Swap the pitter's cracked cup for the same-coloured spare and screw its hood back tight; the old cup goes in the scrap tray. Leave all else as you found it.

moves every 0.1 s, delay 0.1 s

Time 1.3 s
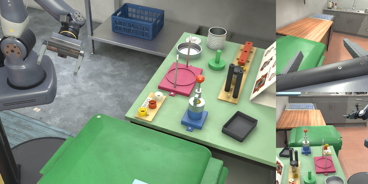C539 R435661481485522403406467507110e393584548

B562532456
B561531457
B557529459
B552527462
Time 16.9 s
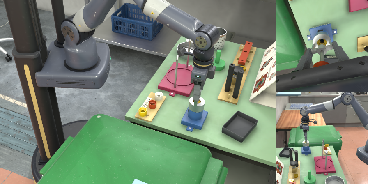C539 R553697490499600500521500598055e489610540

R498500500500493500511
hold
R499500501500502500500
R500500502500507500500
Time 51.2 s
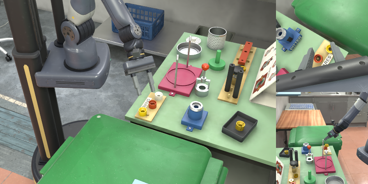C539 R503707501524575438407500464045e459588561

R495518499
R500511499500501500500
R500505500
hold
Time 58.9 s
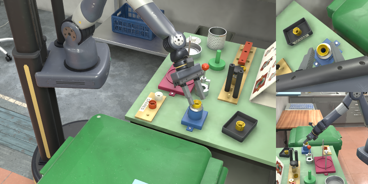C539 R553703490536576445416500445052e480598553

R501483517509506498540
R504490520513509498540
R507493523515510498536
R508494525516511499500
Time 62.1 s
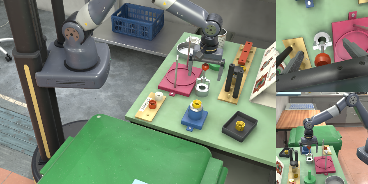C539 R566709531499600500404499528105e497609557

R499513501500501500460
R499511501500500499468
R499507501
R499502501500500500500
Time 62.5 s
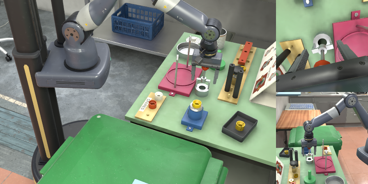C539 R566713530499600500404499529069e498610557

hold
R499500501500500500481
hold
hold
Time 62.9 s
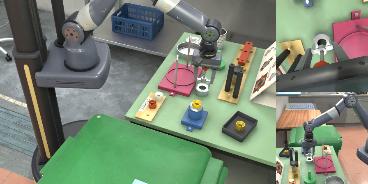C539 R566713530499600500404499529055e498610557

hold
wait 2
R499495502500503500500
R499488501500507500500
R499479501500511500500
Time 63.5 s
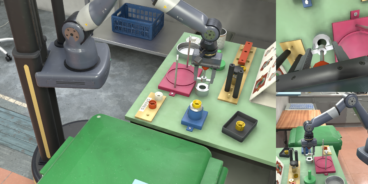C539 R566711531499600500406499534055e497610557

R499473499500514500500
R498472497500516500500
R496475494500518500500
R495479490499518500500
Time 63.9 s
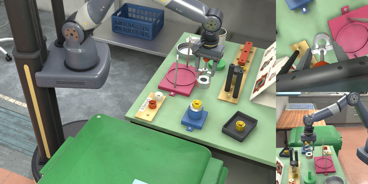C539 R565699529499600500417499555055e493606557

R495483488499517500500
R495486486500517500500
R494488483500518500500
R492491480500518500500
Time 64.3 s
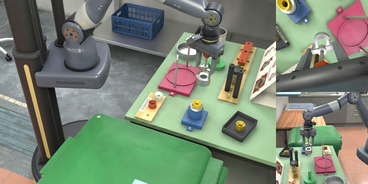C539 R563692521499600500437499578055e491604555

R492493480500517500500
R491493477499518500500
R491494475499518500500
R491494475500517500500
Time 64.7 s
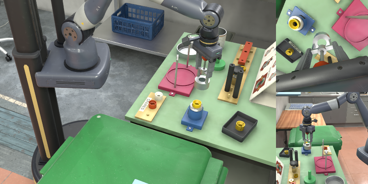C539 R560690511499600500457500590055e489604551

R490494475500517500500
R491494476500518500500
R492494478499518500500
R492496481499517500500
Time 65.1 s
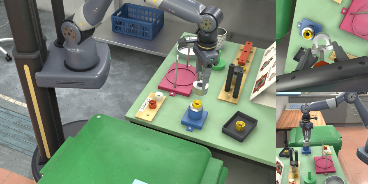C539 R556687500499600500483500598055e488606546

R493496483500517500500
R493497483500517500500
R493499484499517500500
R494506487499517500500
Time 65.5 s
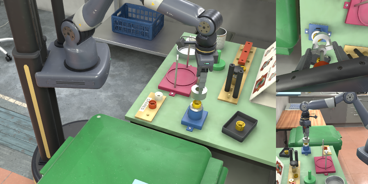C539 R554686492499600500509500600055e487607543

R496513492500515500500
R498515497500511500500
R499513500500507500500
R499507502500504500500
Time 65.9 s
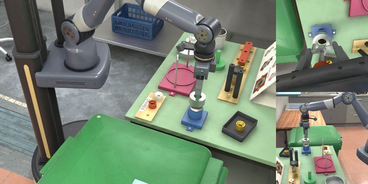C539 R553693490499600500527500596055e488609540

hold
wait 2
R499500501
R499501501
R499502501
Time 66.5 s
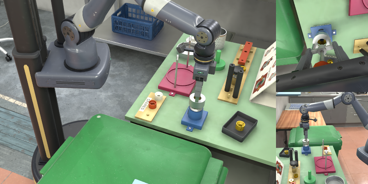C539 R553693490499600500528500596055e488609540

R499503501
R499503502
R499503502
R499503501
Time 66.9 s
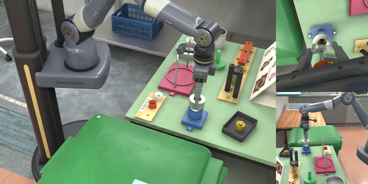C539 R553694490499600500528500596055e488609540

R499504501
R499504501
hold
hold
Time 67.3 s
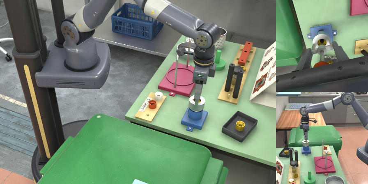C539 R553696490498600500528500596055e489610540

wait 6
R500501502
R500502502499501499500
R500502502499505499500
R500502502499513500500
R500502501499530500500
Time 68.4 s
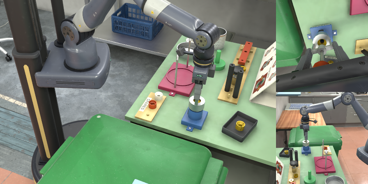C539 R553696490499600500536500593055e489610540

R500502501499546500500
R500502501499553500500
R500502501499554501500
R500502501499554501500
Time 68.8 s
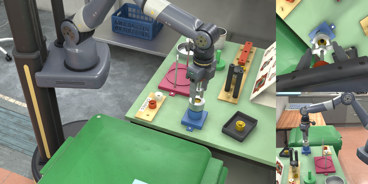C539 R553696490499600500589501545055e489610540

R500502501499555501500
R500502501499554501500
R500502501499554502500
R500502500499555502500
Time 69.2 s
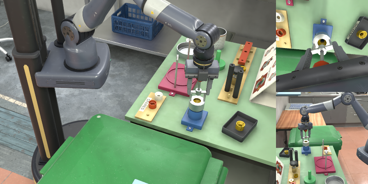C539 R553696490499600500597501477055e489610540

R500502500499555502500
R500502500499554502500
R500502500500554501500
R499502500500554501500
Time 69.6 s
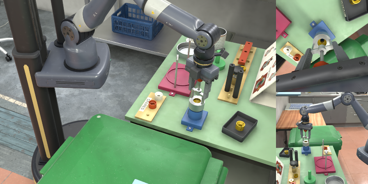C539 R553696490498600500550501413055e489610540

R499502500500553501500
R499502500500543501500
R499502500500531500500
R499502500500517500500
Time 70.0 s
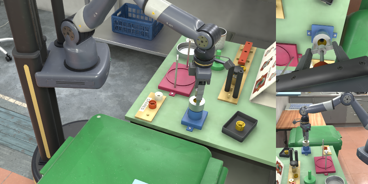C539 R553696490498600501479500402055e489610539

R499503500500507500511
hold
R499503500500499500500
R499503500500494500500
